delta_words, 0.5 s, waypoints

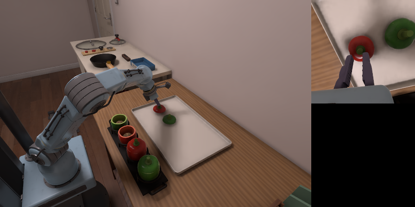R 10 528 725, 39 91 14, 32 0 -95, 22. Camera 587, 0 59 81, 100 0 0

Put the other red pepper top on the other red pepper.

R right 8 down 19 away 2
